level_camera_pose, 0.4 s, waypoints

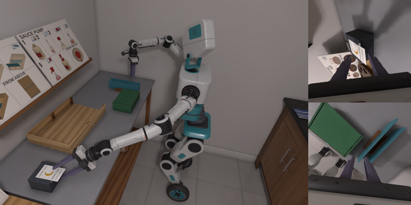R -117 776 1531, 0 100 0, -35 0 94, 33. L -392 879 632, -84 50 -21, 52 85 -8, 60. Base. Camera 972, 5 56 83, 100 -8 0
R471694633500600500465500594033 L402720408416550479552585492060 B500500500

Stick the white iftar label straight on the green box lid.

L402720408416550479552585492024
